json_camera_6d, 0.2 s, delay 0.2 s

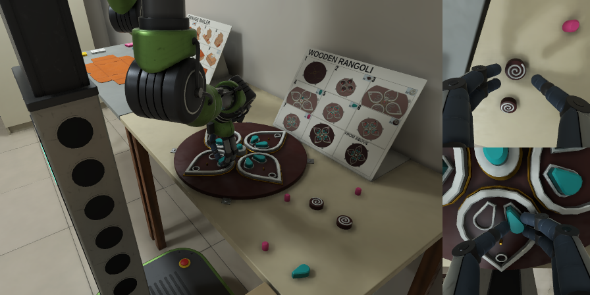R 2 33 1000, 4 86 50, 67 35 -66, 15, tips 0 -17 146, 12 14 146, -12 16 147. L -135 -233 1418, 5 85 53, 82 27 -51, 42, tips 0 30 145, 12 -29 147, -12 -29 147. Base. Camera 598, -5 -85 -53
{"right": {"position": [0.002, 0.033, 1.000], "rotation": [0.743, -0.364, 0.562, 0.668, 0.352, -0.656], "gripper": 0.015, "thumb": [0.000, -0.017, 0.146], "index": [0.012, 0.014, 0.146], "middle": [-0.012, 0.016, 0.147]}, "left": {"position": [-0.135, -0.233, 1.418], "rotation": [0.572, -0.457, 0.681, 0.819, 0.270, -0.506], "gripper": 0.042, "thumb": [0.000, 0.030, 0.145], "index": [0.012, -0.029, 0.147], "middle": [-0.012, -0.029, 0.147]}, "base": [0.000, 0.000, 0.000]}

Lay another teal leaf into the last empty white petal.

{"right": {"position": [0.002, 0.035, 1.001], "rotation": [0.742, -0.363, 0.563, 0.669, 0.353, -0.654], "gripper": 0.019, "thumb": [0.000, -0.020, 0.146], "index": [0.012, 0.017, 0.146], "middle": [-0.012, 0.018, 0.147]}, "left": {"position": [-0.135, -0.233, 1.418], "rotation": [0.572, -0.457, 0.681, 0.819, 0.270, -0.506], "gripper": 0.042, "thumb": [0.000, 0.030, 0.145], "index": [0.012, -0.029, 0.147], "middle": [-0.012, -0.029, 0.147]}, "base": [0.000, 0.000, 0.000]}
